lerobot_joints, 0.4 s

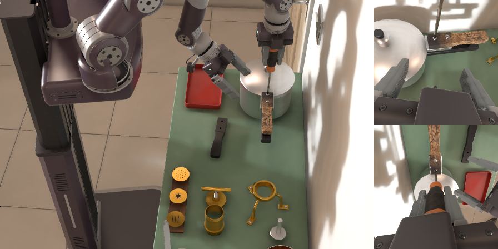R joints -18 43 23 70 0 44 110, 517 -41 294, 0 0 -100, -100 3 0, 30. L joints -29 51 42 100 1 -60 0, 434 -11 177, 66 -35 -67, -47 -88 -1, 94. Torso joints 967. Base. Camera 185 -1315 1534, 4 65 -76, 100 -9 -2
{"right_j1.pos": -18.1, "right_j2.pos": 42.7, "right_j3.pos": 23.1, "right_j4.pos": 70.4, "right_j5.pos": -0.1, "right_j6.pos": 43.9, "right_j7.pos": 109.9, "right_grip.pos": 32, "left_j1.pos": -28.6, "left_j2.pos": 50.5, "left_j3.pos": 41.9, "left_j4.pos": 99.6, "left_j5.pos": 0.7, "left_j6.pos": -60.0, "left_j7.pos": -0.3, "left_grip.pos": 100, "t1.pos": 966.6, "forward.pos": 0.0, "left.pos": 0.0, "turn_left.pos": 0.0}

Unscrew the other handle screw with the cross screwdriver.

{"right_j1.pos": -18.3, "right_j2.pos": 42.3, "right_j3.pos": 23.4, "right_j4.pos": 70.8, "right_j5.pos": -0.3, "right_j6.pos": 43.5, "right_j7.pos": 56.0, "right_grip.pos": 22, "left_j1.pos": -28.5, "left_j2.pos": 50.5, "left_j3.pos": 41.9, "left_j4.pos": 99.6, "left_j5.pos": 0.7, "left_j6.pos": -60.0, "left_j7.pos": -0.3, "left_grip.pos": 100, "t1.pos": 966.4, "forward.pos": 0.1, "left.pos": 0.0, "turn_left.pos": 0.0}
